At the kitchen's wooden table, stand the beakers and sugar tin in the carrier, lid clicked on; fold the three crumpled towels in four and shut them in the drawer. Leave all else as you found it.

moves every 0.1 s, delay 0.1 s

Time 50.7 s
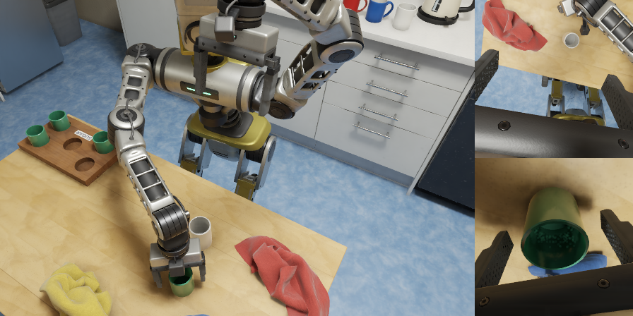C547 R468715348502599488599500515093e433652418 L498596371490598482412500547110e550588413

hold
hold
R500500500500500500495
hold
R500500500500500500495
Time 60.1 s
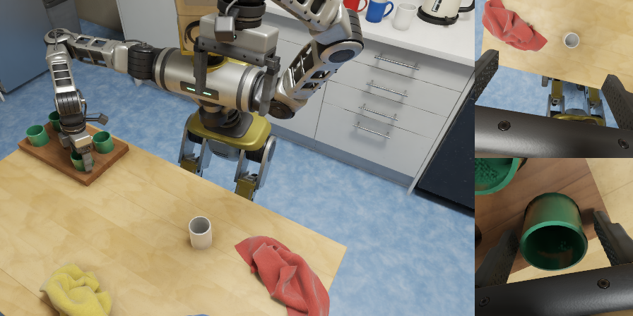C547 R380711445491599492566500425080e360652517 L498596371490598482412500548110e550588413

R500483500
R502479499
R505476497500500500514
R511474494501498499500
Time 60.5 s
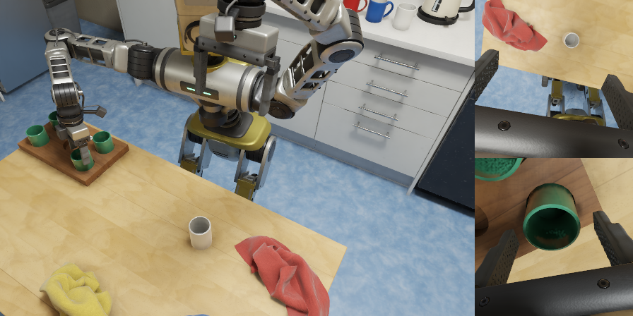C547 R381704445491599492566500425080e360651517 L498596371490598482412500548110e550588413

R517475490501495499500
R524480486501493499500
R530485482502491499500
R535490479502491499500e497475455
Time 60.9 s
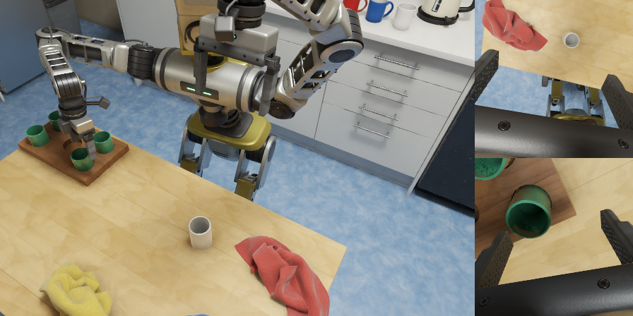C547 R389694440492599492572500431094e358646509 L498596371490598482412500547110e550588413

R537494477501491499500e501474453
R538497477501490499500e505477451
R538499476501490499500e509481450
R538499476501491499500e513484450
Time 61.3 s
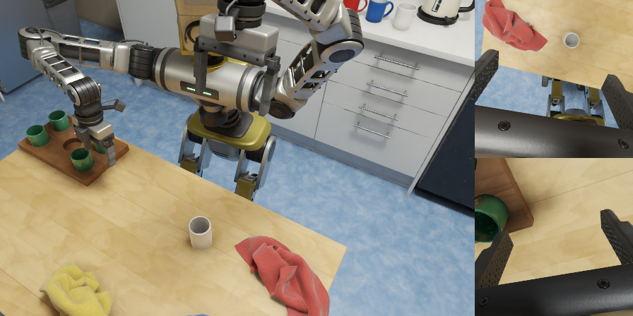C547 R405692430494600494582501442094e358635488 L498596371490598482412500547110e550588413

R539499476501491499500e516487451
R539499476501490499500e520488453
R538499476501490499500e523490456
R538499476501491498500e525493459
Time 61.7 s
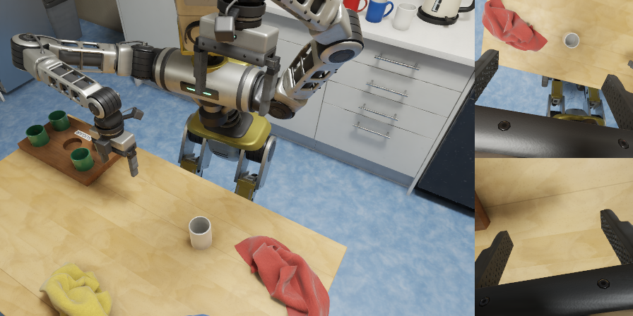C547 R422691419496600495589502455094e365629465 L498596371490598482412500547110e550588413

R538499477501491499500e527495461
R538499477501491499500e529497463
R538499476501490499500e530499466
R538499476501490499500e532500468
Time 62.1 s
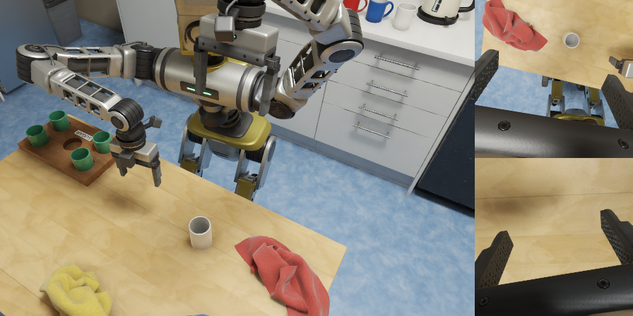C547 R439691408498600497594501467094e376626447 L498596371490598482412500547110e550588413

R539499476501491499500e534501471
R538499476501491499500
R538499476501491499500
R537501477501491499500
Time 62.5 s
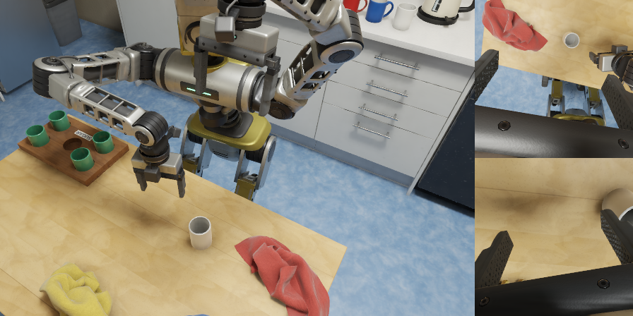C547 R458690395499600500599501483094e395627431 L498596371490598482412500548110e550588413

R536504478500491499500
R534509478500492499500
R530515479500494500500
R524521483500496500500
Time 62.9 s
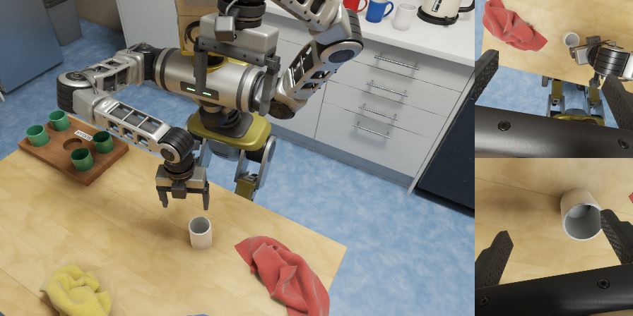C547 R472694386500600501600500495094e411632423 L498596371490598482412500547110e550588413

R518525487499497500500
R511527491
R505527495
R502524498
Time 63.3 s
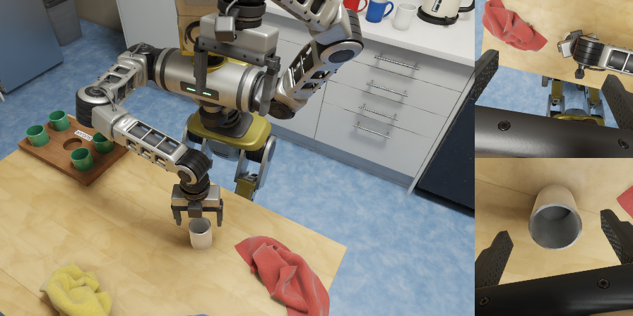C547 R478704382500600501600500497094e417638420 L498596371490598482412500547110e550588413

R500519500
R500514500
R499510500e502501499
hold
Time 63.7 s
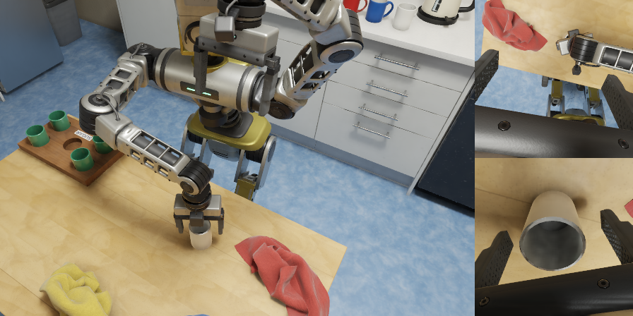C547 R478712381500600500600500497094e418642419 L498596371490598482412500548110e550588413

hold
R500500500
hold
R500500500500500500495
hold
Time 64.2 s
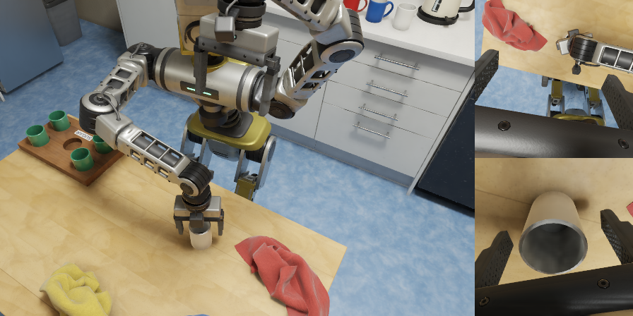C547 R478712381500600500600500497089e418642419 L498596371490598482412500547110e550588413

R500500500500500500495
hold
R500500500500500500495
hold
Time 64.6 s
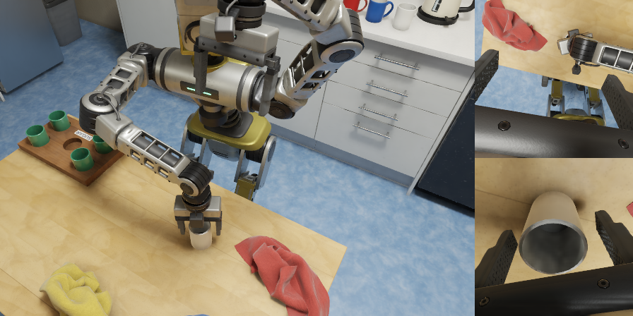C547 R478712381500600500600500497079e418642419 L498596371490598482412500547110e550588413

R500500500500500500495
hold
R500500500500500500495
hold
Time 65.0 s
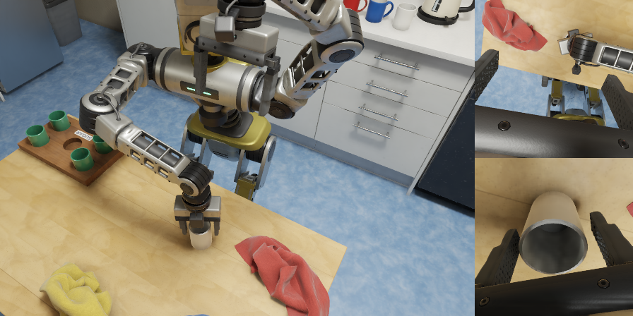C547 R478712381500600500600500497068e418642419 L498596371490598482412500547110e550588413

R500500500500500500495
hold
R500500500500500500495
hold
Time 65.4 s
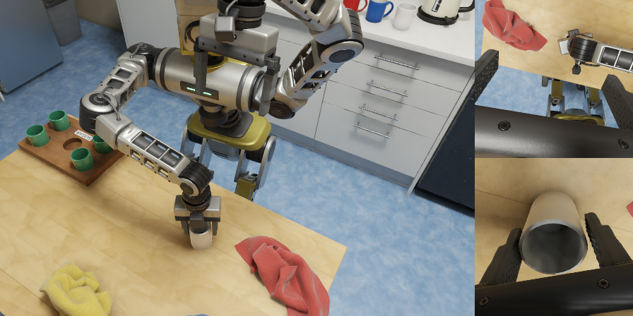C547 R478712381500600500600500497059e418642419 L498596371490598482412500548110e550588413

R500500500500500500495
hold
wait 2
R500497500500500500495
R500493500
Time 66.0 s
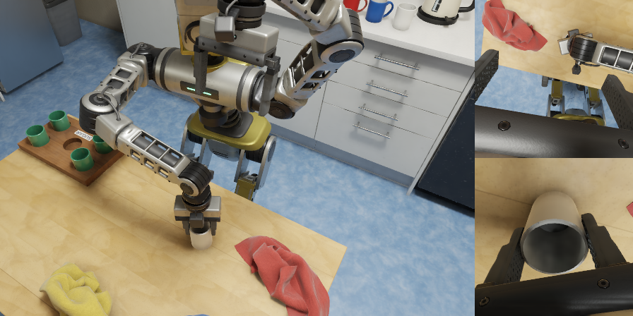C547 R478712381500600500600500497057e418642419 L498596371490598482412500548110e550588413

R500488500
R500485500
R498483501
R494481503
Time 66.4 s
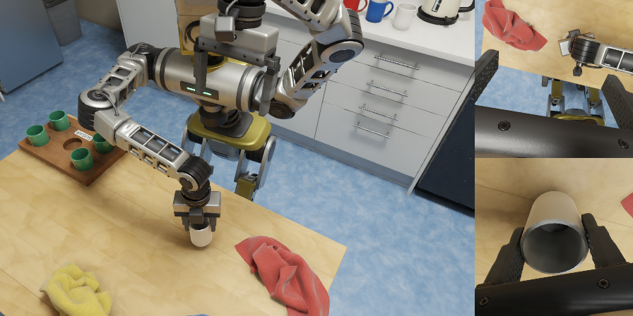C547 R478707381500600500600500497057e418640420 L498596371490598482412500547110e550588413

R487481508500502500500
R481483512500505500500
R475485515501507500500
R470486518501507500500
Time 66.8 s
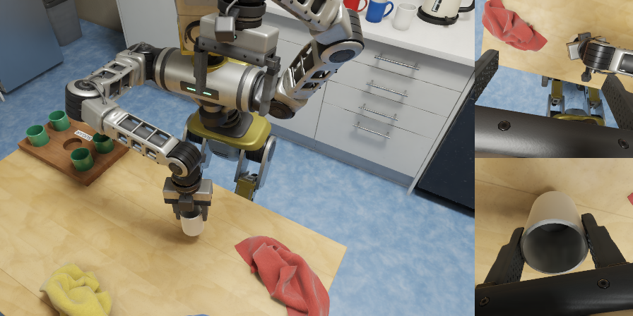C547 R471699385500600500600500492057e412634422 L498596371490598482412500548110e550588413

R466487520500508500500
R464487522500508500500
R464487522501508500500
R464488522501508500500e467489525
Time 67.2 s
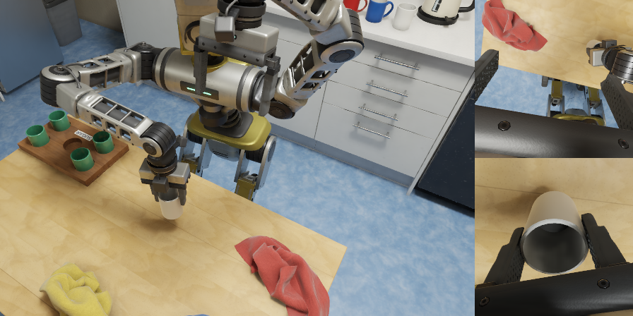C547 R457693395501600500598499481057e396630430 L498596371490598482412500548110e550588413

R464489522500508500500
R464489523500508501500
R464491524501509501500
R465494524501511500500
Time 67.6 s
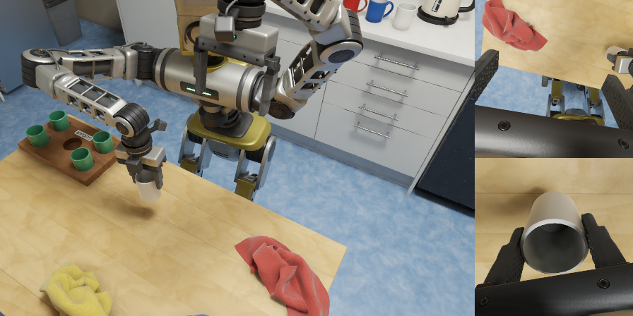C547 R439688406500600500594500467057e378626445 L498596371490598482412500548110e550588413

R465496525501512500500
R465497526500512500500e474500538
R465498526500512500500
R465498526501512501500
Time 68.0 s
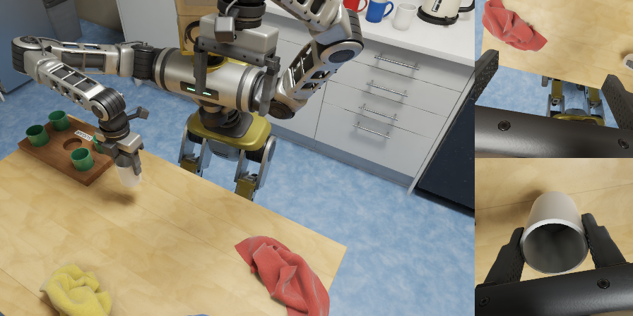C547 R424687418501600499587499450057e367627463 L498596371490598482412500548110e550588413

R465499527501512501500
R465498527500512500500
R465498527500512500500
R465498526501512500500e490514547
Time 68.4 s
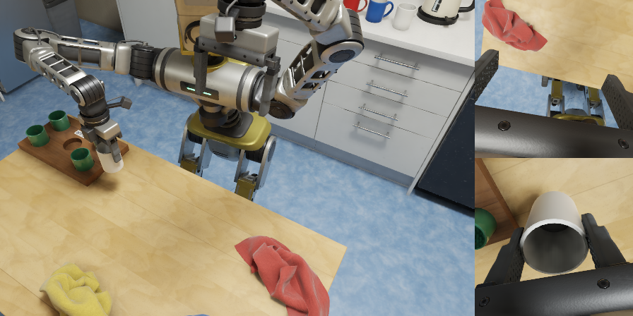C547 R411686429501600499577499437057e360631478 L498596371490598482412500548110e550588413

R465498526501512501500e493515547
R465499526500512501500e496519548
R465499526500512500500
R465499527501512500500
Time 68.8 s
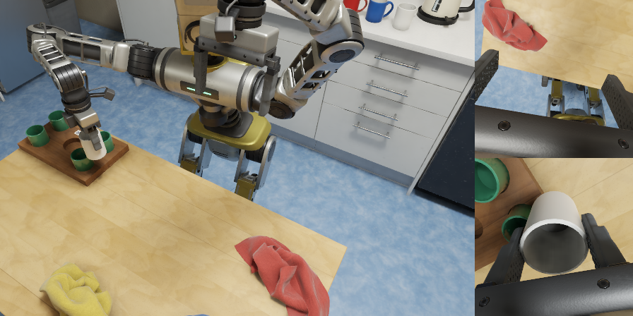C547 R396685441501600499565499424057e357638499 L498596371490598482412500548110e550588413

R465499527501512501500
R465500527500512501500
R466501527500511501500
R467502528501511500500
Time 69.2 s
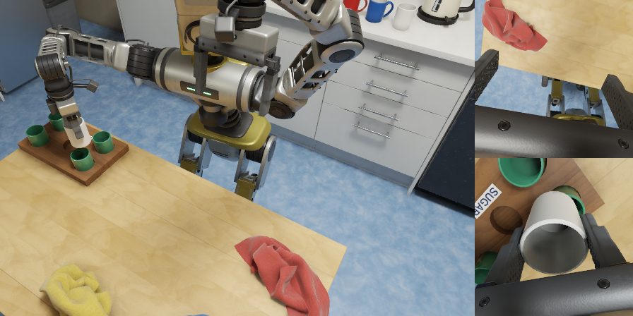C547 R381685453500600499550499413057e361650518 L498596371490598482412500548110e550588413

R468504527501510500500
R470506525501510501500
R476510521500508501500
R482513515500506500500
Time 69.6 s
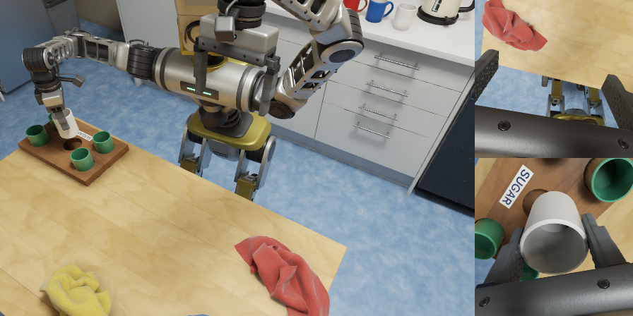C547 R368688465500600500536500407057e367659531 L498596371490598482412500548110e550588413

R488516510e509500513
R493518505500501501500e508494513
R497517502e506494510
R499514500
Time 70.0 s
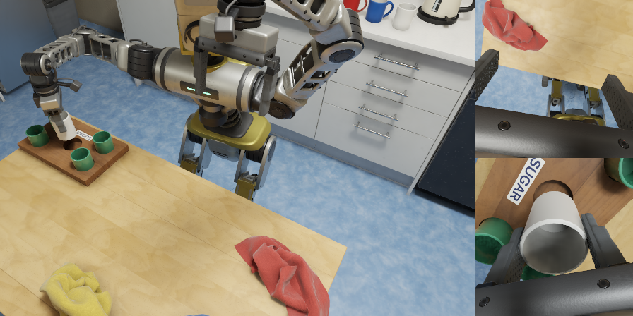C547 R363695469500600500532500405057e372660537 L498596371490598482412500548110e550588413

R500511500
R501508500
R500504500
hold
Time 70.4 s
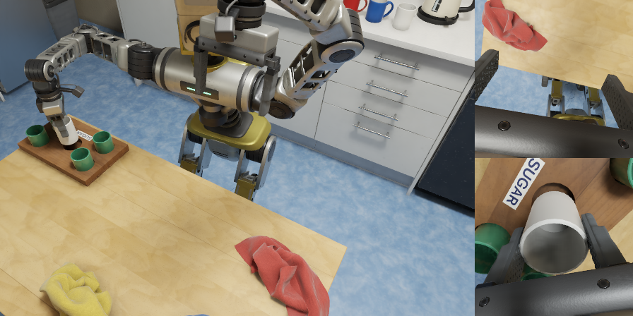C547 R363700469500600500532500405057e373659539 L498596371490598482412500547110e550588413

R500500500
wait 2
R501502500
R501503501
R502504501
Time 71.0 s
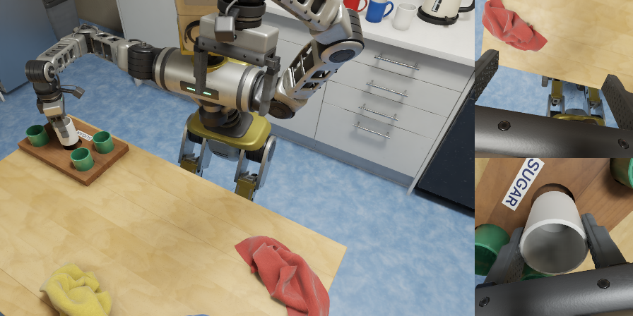C547 R364701469500600500532500405057e373659539 L498596371490598482412500548110e550588413

R502504501
R501504500
R500504500
R500504500
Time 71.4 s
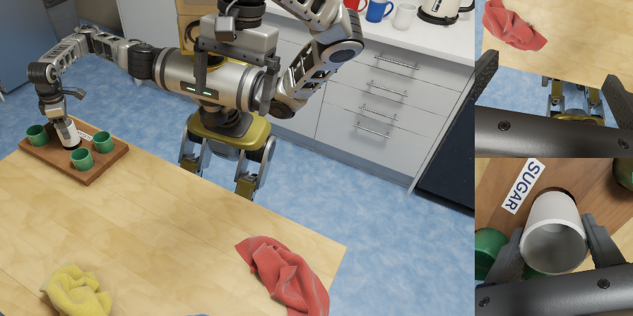C547 R364702469500600500532500405057e374659540 L498596371490598482412500548110e550588413

R500504500
R500504500
R500504500
R500504500
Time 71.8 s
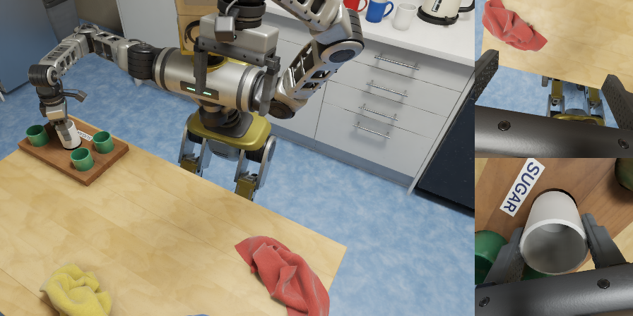C547 R364704469500600500532500405057e374659540 L498596371490598482412500548110e550588413

R500504500
R500505500
R500505500
R500504500
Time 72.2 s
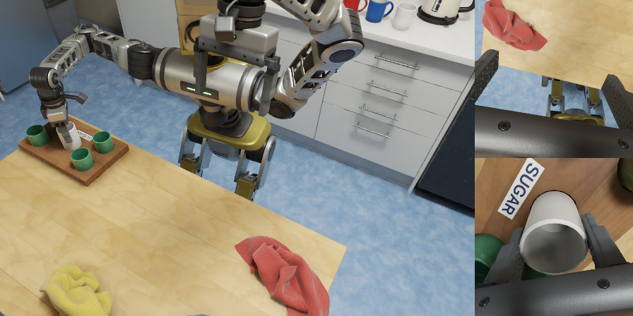C547 R364706469500600500532500405057e374658540 L498596371490598482412500547110e550588413

R500503500
R500504500
R500504500
R500504500
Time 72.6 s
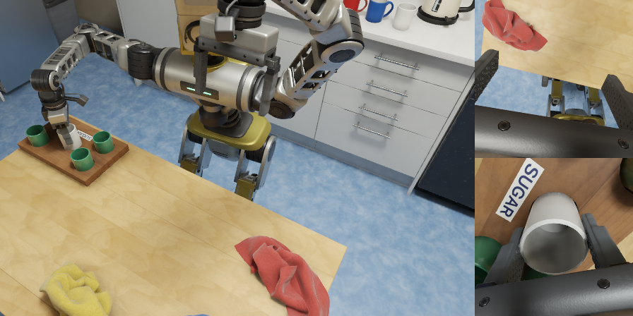C547 R364708469500600500532500405057e374658540 L498596371490598482412500547110e550588413

R500504500
R500504500
R500504500
R500504500
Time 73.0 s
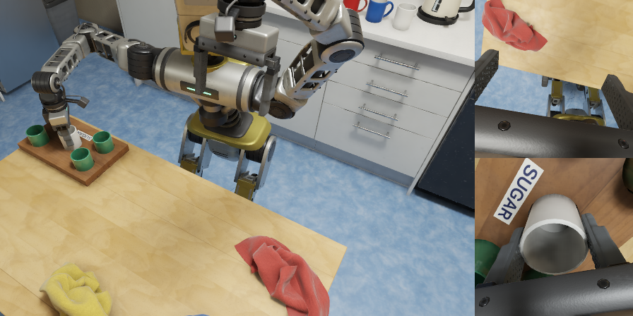C547 R364710469500600500532500405057e374658541 L498596371490598482412500547110e550588413

R500505500
R500500500
hold
hold
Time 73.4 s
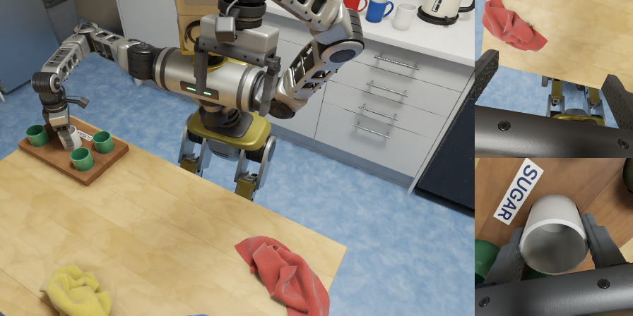C547 R364710469500600500532500405057e374658541 L498596371490598482412500547110e550588413

hold
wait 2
R500500500500500500522
hold
hold
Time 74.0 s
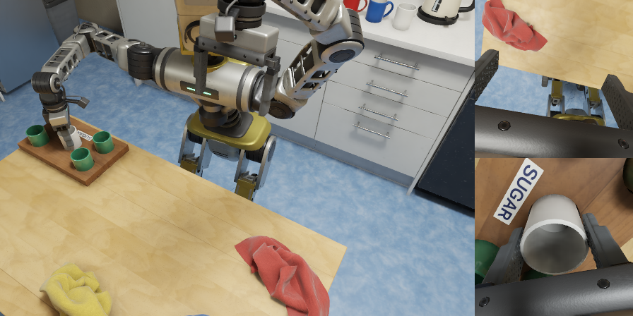C547 R364710469500600500532500405079e374658541 L498596371490598482412500547110e550588413

hold
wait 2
R500491500
R500482500
R500476500
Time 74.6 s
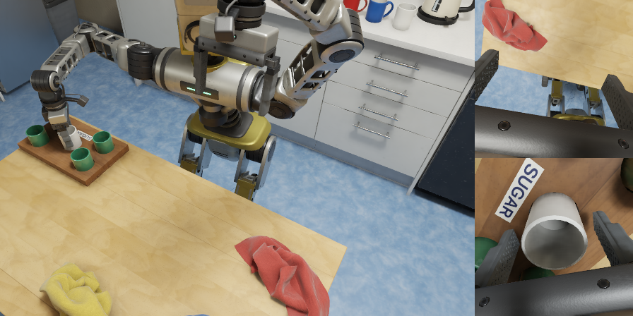C547 R364707469500600500532500405079e374658541 L498596371490598482412500548110e550588413

R500473500
R500475500
R500480500
R500488500
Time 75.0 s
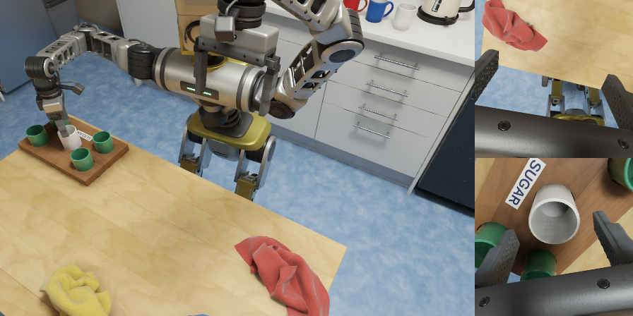C547 R364696469500600499532500405079e373657539 L498596371490598482412500547110e550588413

hold
hold
hold
R498499494500499500495
R496497488500498501500
